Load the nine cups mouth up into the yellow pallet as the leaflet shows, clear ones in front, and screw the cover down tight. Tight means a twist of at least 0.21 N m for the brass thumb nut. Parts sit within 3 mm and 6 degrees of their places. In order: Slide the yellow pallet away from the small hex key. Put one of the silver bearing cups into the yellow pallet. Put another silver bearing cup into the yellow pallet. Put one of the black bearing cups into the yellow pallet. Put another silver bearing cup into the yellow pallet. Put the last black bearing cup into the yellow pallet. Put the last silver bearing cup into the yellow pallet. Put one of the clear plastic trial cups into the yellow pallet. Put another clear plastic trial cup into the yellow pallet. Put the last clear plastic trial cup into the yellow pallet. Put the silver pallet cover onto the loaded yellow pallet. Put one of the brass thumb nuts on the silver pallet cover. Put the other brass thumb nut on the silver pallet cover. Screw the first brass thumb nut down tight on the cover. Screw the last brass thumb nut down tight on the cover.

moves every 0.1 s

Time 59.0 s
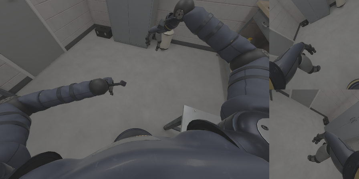C559 R526583380500600499433501574054t515512625i523581626m506581625r490540566l479539559e606557311 L461627328501600500518500402054t515487625i524419626m506419626r490460566l479461559e389581278

R501499498 B534503552
B531502546
L500499499 B528502538
B523502532
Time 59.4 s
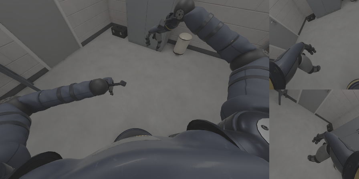C559 R526583380500600500433501574054t515512625i523581626m506581625r490540566l479539559e604557316 L461627328501600500518500402054t515487625i524419626m506419626r490460566l479461559e388581278

R502500500 B519501526
L501499499 B515501519
B510501514
R501499499 L502500500 B505501509
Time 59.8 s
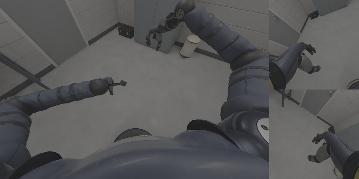C559 R527583380500600499433501574054t515512625i523581626m506581625r490540566l479539559e604557315 L461627328501600500518500402054t515487625i524419626m506419626r490460566l479461559e388581278

R501499498501501500500 B503501503
B505501497
B510501488
L499500501 B517501477
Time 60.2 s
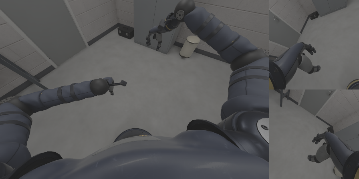C559 R527583380500600501434500575054t515512625i523581626m506581625r490540566l479539559e604557316 L461627329501600500518500402054t515487625i524419626m506419626r490460566l479461559e388581278

B524500466
R501501502 B530500455
R502501501 L502500501 B536499444
R502500500 B541498436
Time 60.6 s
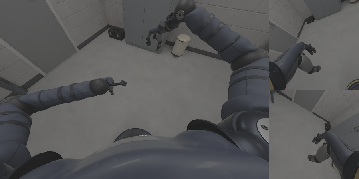C559 R527583380500600501434500575054t515512625i523581626m506581625r490540566l479539559e603557316 L462627328501600500518500402054t515487625i524419626m506419626r490460566l479461559e387581274

B546497429
R502501501 B551496425
B556495421
L501501501 B559494418
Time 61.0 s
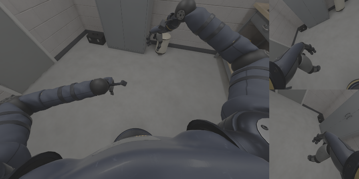C559 R528583380500600501434500575054t515512625i523581626m506581625r490540566l479539559e605557315 L462627328501600500518500402054t515487625i524419626m506419626r490460566l479461559e388581279

B562494415
B564493414
B566493414
B567493415
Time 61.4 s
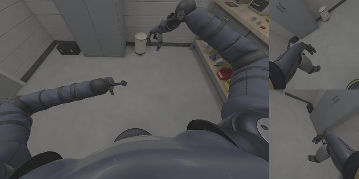C559 R528583380500600500434500575054t515512625i523581626m506581625r490540566l479539559e605557315 L462627328501600500518500402054t515487625i524419626m506419626r490460566l479461559e388581279

B567493416
B567493417
B566493420
B564493423
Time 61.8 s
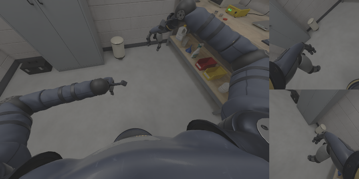C559 R528583380500600500434500575054t515512625i523581626m506581625r490540566l479539559e602557315 L462627328501600500518500402054t515487625i524419626m506419626r490460566l479461559e387581272

B561494426
B558494431
R500499499 B555495435
L500499499 B551495440
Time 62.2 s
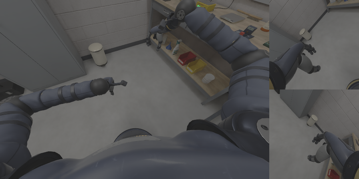C559 R527583380500600500434500575054t515512625i523581626m506581625r490540566l479539559e603557314 L462627328501600500518500402054t515487625i524419626m506419626r490460566l479461559e388581273

B546496446
R500499499 B540497453
B535497462
R499499498500500500500 B529498468
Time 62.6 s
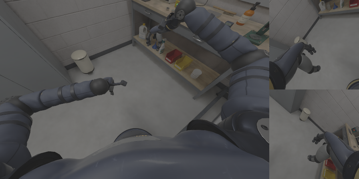C559 R527583380500600500434500575054t515512625i523581626m506581625r490540566l479539559e603557315 L461627328501600500518500402054t515487625i524419626m506419626r490460566l479461559e388581275

B523498477
R499499499 L499500499 B517498486
R498498498 L498499498 B510499492
B504499499
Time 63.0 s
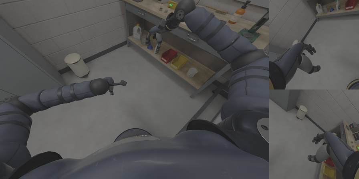C559 R527583380500600500434500575054t515512625i523581626m506581625r490540566l479539559e604557315 L461627328500600500518500402054t515487625i524419626m506419626r490460566l479461559e388581278

R499499498
hold
L501500500
hold
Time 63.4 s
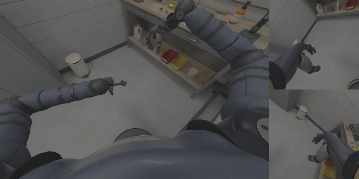C559 R527583380500600500434500575054t515512625i523581626m506581625r490540566l479539559e604557316 L461627328501600500518500402054t515487625i524419626m506419626r490460566l479461559e388581279

hold
hold
hold
hold
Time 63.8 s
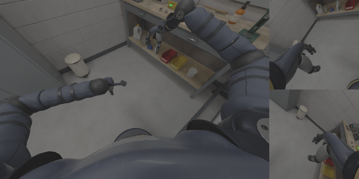C559 R527583380500600500434500575054t515512625i523581626m506581625r490540566l479539559e604557315 L461627328501600500518500402054t515487625i524419626m506419626r490460566l479461559e388581279

hold
B500500500
B502500497
B507500491
B512500485
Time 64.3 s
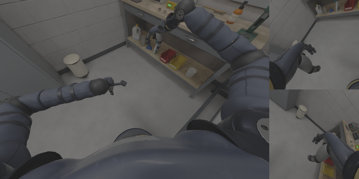C559 R527583380500600500434500575054t515512625i523581626m506581625r490540566l479539559e605557316 L461627328501600500518500402054t515487625i524419626m506419626r490460566l479461559e388581281

B517500481
B522500476
B526500470
R501500500 B530499465
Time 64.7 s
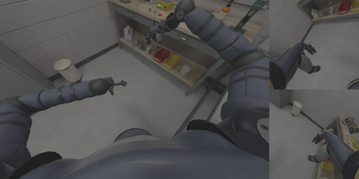C559 R527583380500600500434500575054t515512625i523581626m506581625r490540566l479539559e605557316 L461627328501600500518500402054t515487625i524419626m506419626r490460566l479461559e388581282

L501500501 B535499458
B539499453
B542499448
B546499441
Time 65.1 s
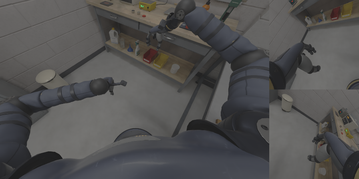C559 R527583380500600500434500575054t515512625i523581626m506581625r490540566l479539559e606557315 L461627328501600500518500402054t515487625i524419626m506419626r490460566l479461559e389581284

R501500500 B549498435
L501500500 B552498429
B554497426
B556497422
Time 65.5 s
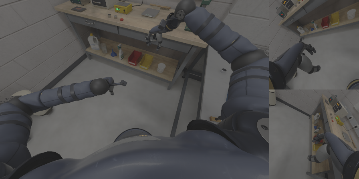C559 R527583380500600500434500575054t515512625i523581626m506581625r490540566l479539559e606557315 L461627328501600500518500402054t515487625i524419626m506419626r490460566l479461559e389581285

R501500500 L501500500 B558496419
B560496417
B561496415
B561495414
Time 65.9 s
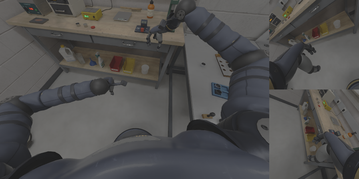C559 R527583380500600500434500575054t515512625i523581626m506581625r490540566l479539559e604557315 L462627328501600500518500402054t515487625i524419626m506419626r490460566l479461559e388581279

B562495413
R502500499 B562495415
B561495416
B560495416
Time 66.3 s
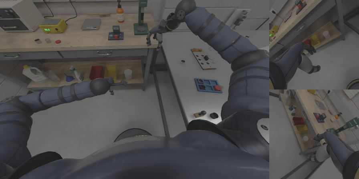C559 R528583380500600500434500575054t515512625i523581626m506581625r490540566l479539559e605557315 L462627328501600500518500402054t515487625i524419626m506419626r490460566l479461559e388581279

B559495419
B557495422
B555495425
B552496429
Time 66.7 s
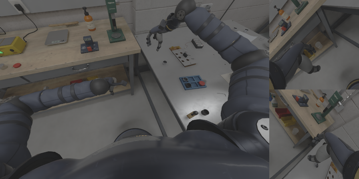C559 R527583380500600500434500575054t515512625i523581626m506581625r490540566l479539559e604557315 L462627328501600500518500402054t515487625i524419626m506419626r490460566l479461559e388581279

B549496434
R500499499 B546496438
B544497443
B540497449
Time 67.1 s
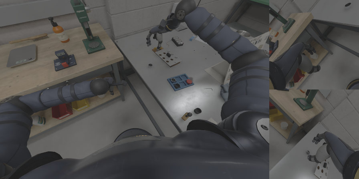C559 R527583380500600500434500575054t515512625i523581626m506581625r490540566l479539559e604557315 L462627328501600500518500402054t515487625i524419626m506419626r490460566l479461559e388581279

R499500500 B535498454
B531498461
B527499468
L499499499 B522499474
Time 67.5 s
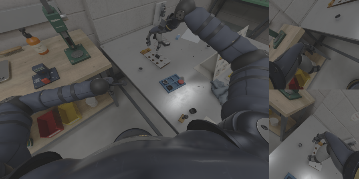C559 R527583380500600500434500575054t515512625i523581626m506581625r490540566l479539559e604557315 L462627328500600500518500402054t515487625i524419626m506419626r490460566l479461559e388581279

R499499499 B517499480
B513499485
R498499498 L499499498 B508499490
R499499499
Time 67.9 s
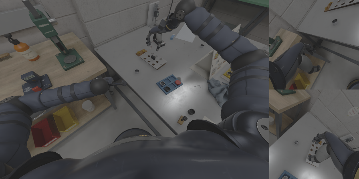C559 R527583380500600500434500575054t515512625i523581626m506581625r490540566l479539559e604557315 L461627328500600500518500402054t515487625i524419626m506419626r490460566l479461559e388581278

B499499492
L500500499 B496499480
B493500465
R503500500 L503500500 B490500451
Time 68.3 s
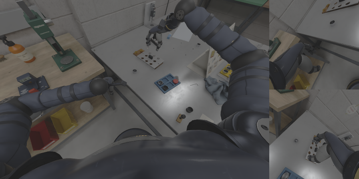C559 R527583380500600500434500575054t515512625i523581626m506581625r490540566l479539559e604557315 L461627328501600500518500402054t515487625i524419626m506419626r490460566l479461559e388581278

B488500441
R502500499 B486500432
B485500425
R500499499 L500499500 B483501419
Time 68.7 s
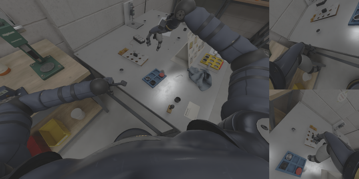C559 R527583380500600500434500575054t515512625i523581626m506581625r490540566l479539559e607557311 L461627328501600500518500402054t515487625i524419626m506419626r490460566l479461559e390581281

R501499499 B483501416
B483501415
B483501418
B483501423
